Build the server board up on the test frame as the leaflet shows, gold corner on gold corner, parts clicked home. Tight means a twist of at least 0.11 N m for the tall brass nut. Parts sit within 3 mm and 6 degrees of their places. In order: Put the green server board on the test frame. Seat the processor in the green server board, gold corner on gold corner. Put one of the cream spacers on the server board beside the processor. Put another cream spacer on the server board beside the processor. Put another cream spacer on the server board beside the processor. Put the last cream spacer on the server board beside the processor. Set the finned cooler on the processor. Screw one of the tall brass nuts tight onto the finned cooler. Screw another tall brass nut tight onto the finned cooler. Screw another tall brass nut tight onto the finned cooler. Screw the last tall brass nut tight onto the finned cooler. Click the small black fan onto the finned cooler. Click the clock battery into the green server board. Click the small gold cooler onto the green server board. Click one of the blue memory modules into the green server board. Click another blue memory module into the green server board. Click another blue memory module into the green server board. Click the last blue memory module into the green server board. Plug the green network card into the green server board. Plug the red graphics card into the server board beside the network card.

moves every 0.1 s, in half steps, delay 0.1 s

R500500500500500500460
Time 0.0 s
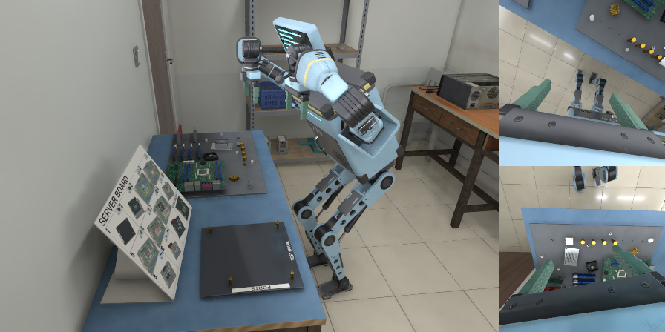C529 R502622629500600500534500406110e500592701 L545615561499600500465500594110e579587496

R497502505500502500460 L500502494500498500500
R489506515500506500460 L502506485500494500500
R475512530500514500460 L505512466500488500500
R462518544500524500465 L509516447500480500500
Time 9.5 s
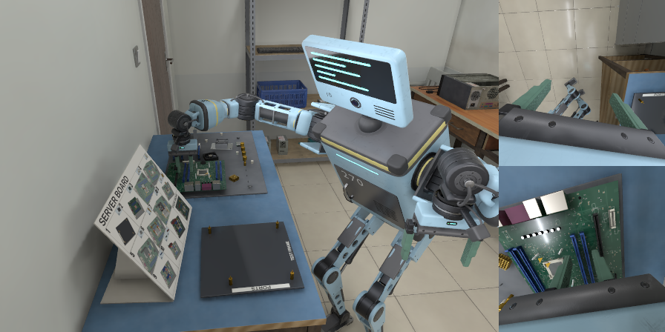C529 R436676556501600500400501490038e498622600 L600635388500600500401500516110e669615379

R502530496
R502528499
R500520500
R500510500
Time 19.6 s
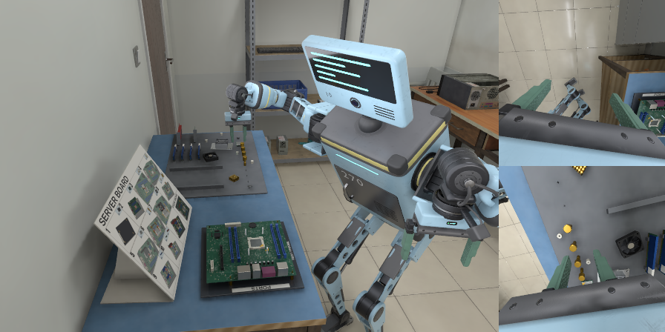C529 R489662608501600499401501490042e554627642 L600635388500600500401500516110e669615379

R498504610e553458506
R498502608e538478504
R498502600e523492502
R497514585e514500501
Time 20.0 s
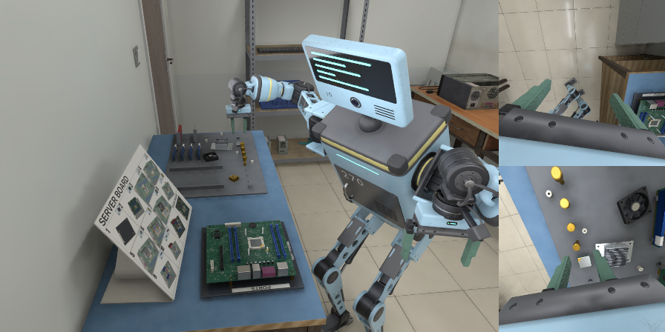C529 R488663631501600499401501490042e562621643 L600635388500600500401500516110e669615379

R498534565e510508502
R501548541e510510502
R500558521e507512502
R499554508e504512502
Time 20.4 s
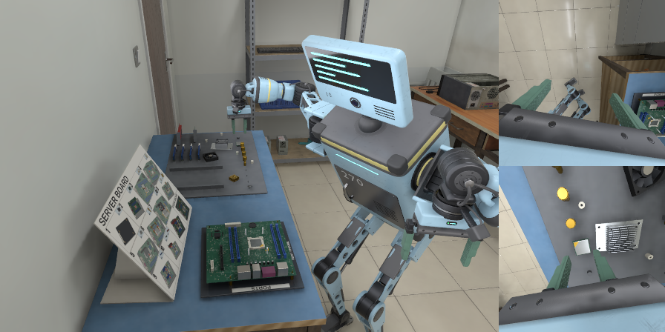C529 R489673641501600499401501490042e564623643 L600635388500600500401500516110e669615379

R498538501e501510502
R500522500
R500510500
hold
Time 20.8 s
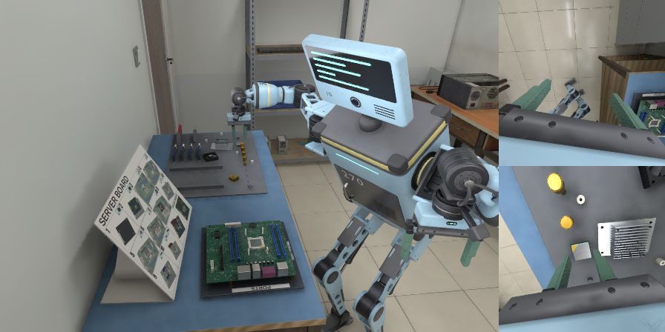C529 R488678642501600499401501490042e564625644 L600635388500600500401500516110e669615379

hold
R502506499500502500520
R502512499
R502516499501500502500
R502518499501500502500
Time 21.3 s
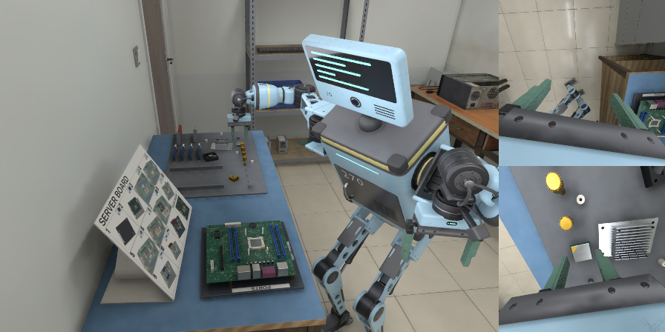C529 R489680642500600499400500491062e565625644 L600635388500600500401500516110e669615379

R500518500
R500516500
R500510500
hold
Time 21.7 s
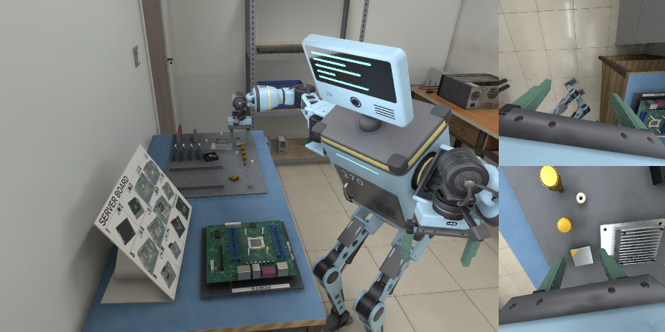C529 R489684641500600500400500491062e565625644 L600635388500600500401500516110e669615379

hold
R500500500500500500460
R500500500500500500460
R500500500500500500460
R500500500500500500460
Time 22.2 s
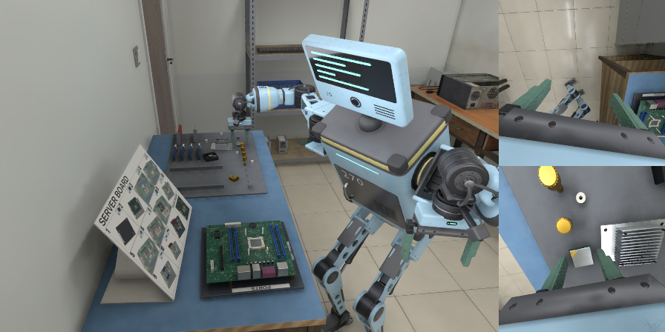C529 R489684641500600500400500491041e565625644 L600635388500600500401500516110e669615379

R500500500500500500464
hold
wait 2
R500488500
R500474497
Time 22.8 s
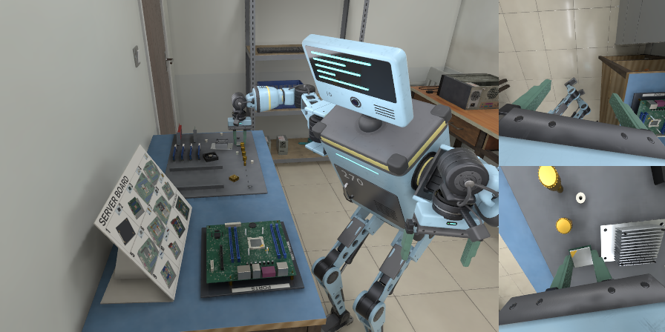C529 R489684641500600500400500491035e565625644 L600635388500600500401500516110e669615379

R503456482
R504442462e499492498
R506446434e493494498
R508458408e492496499
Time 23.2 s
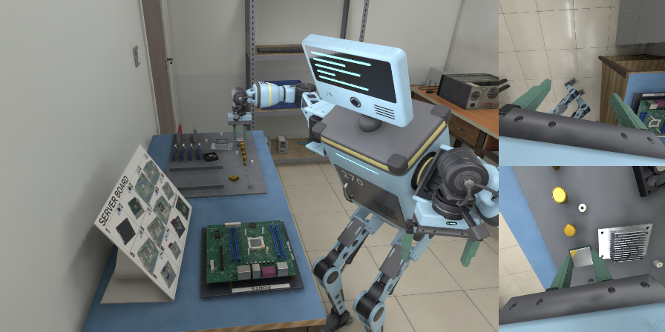C529 R489673636500600500400500491035e565623643 L601635388500600500401500516110e669615379

R509468394e483496499
R510478393e473498497
R510484390e464498495
R510486390e454502493
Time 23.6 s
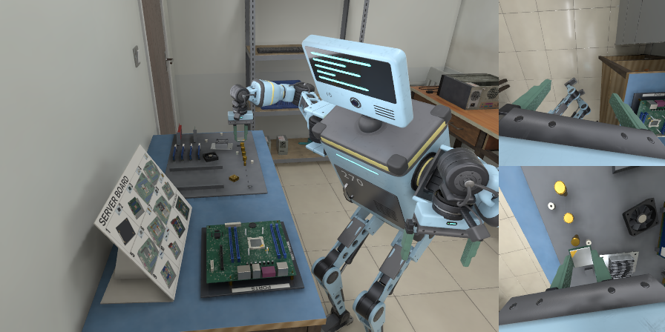C529 R491667613500600501400500491035e560622643 L600635388500600500401500516110e669615379

R510490390e447504491
R509494391e437504486
R509496391e428508481
R510496390
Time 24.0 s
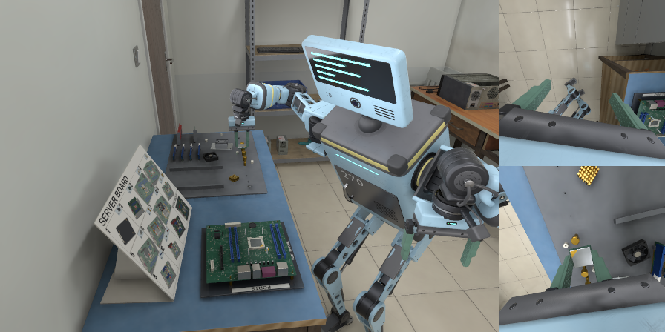C529 R493665589500600501400500491035e546623640 L600635388500600500401500516110e669615379

R512496392
R510498390
R510500390
R512500392
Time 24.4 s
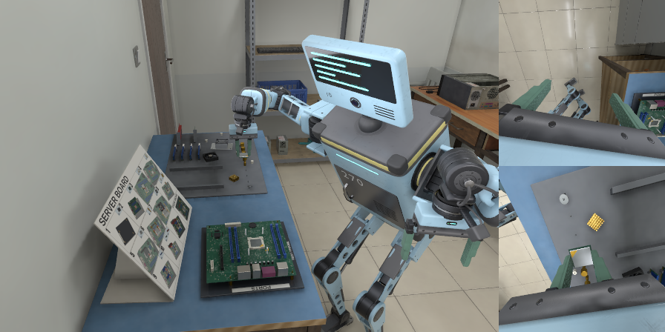C529 R495664565500600501400500491035e525626630 L600635388500600500401500516110e669615379

R510500393
R510500390500498500500
R509500391e413522403
R510500390e422514393
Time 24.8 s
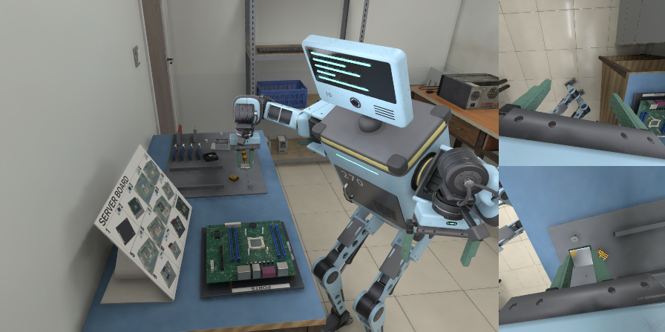C529 R497664541500600501401500490035e505631611 L600635388500600500401500516110e669615379

R510500390e433510393
R512502392e445508391
R512504392e456492392
R510502393e467476399
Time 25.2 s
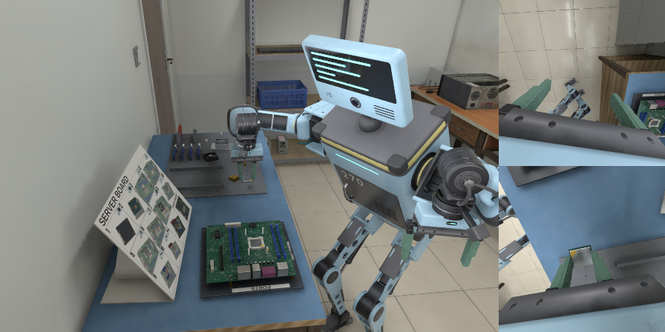C529 R499665517500600501401500490035e492632587 L600635388500600500401500516110e669615379

R510502390e474474395
R510506390e482488394
R509508391e490496392
R510508393e499496395
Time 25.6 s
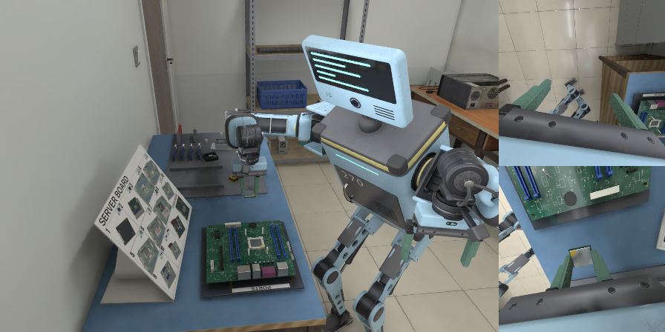C529 R501666496500600501401500490035e488629569 L601635388500600500401500516110e669615379

R512510392
R510514393
R509518394500498500500
R508524400
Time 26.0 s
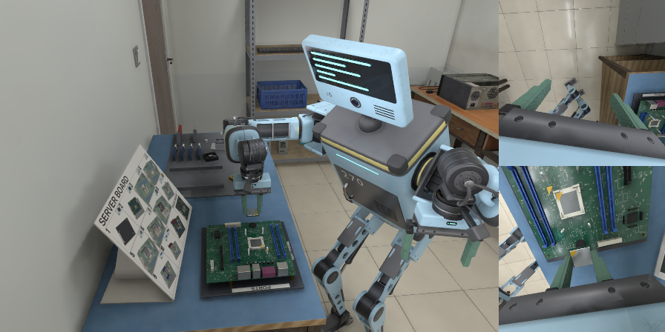C529 R503668470500600501401500490035e490629540 L600635388500600500401500516110e669615379

R507528417
R504530441
R501528465
R500524484
